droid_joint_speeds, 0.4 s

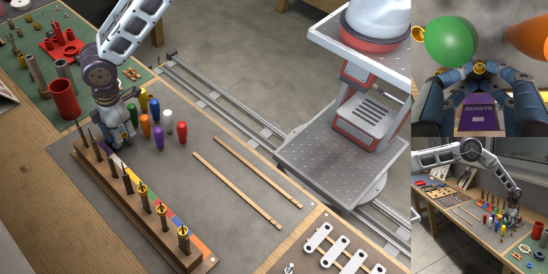R joints 27 70 68 0 42 -118, 828 -318 16, 1 0 -100, 0 100 0, 17, tips 18 -16 147, 18 17 147, -18 8 147, -18 -10 146. Torso joints 532. Camera 1086 286 786, -44 -45 -78, -72 69 0

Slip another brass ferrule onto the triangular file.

[0.00, 0.00, 0.00, 0.00, 0.00, 0.00, 1.00, 0.000, 0.017, -0.006, 0.000, -0.025, -0.009, 0.000, -0.022, -0.010, 0.000, 0.021, -0.008, 0.000]
